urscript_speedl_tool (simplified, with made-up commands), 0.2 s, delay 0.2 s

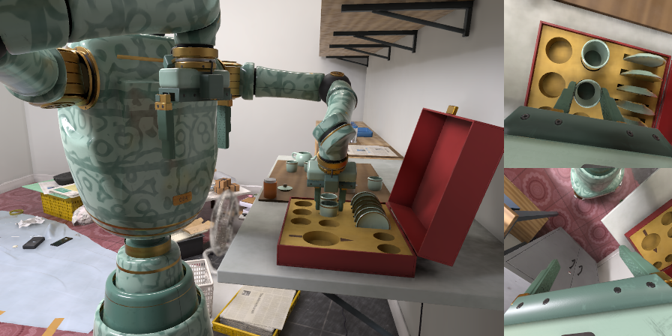R -88 102 591, 0 100 0, 63 0 78, 110. L 196 298 872, 8 92 39, 98 -1 -18, 45. Base. Camera 362, 0 23 97, 100 -1 0

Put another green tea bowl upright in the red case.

right: speedl(in_tool([0.000, 0.000, 0.000, 0.00, 0.00, 0.00]), a=5)
right: rq_move(0)
left: speedl(in_tool([0.003, 0.002, 0.001, 0.01, 0.01, 0.00]), a=5)
left: rq_move(129)
set_base([0.000, 0.000, 0.00])
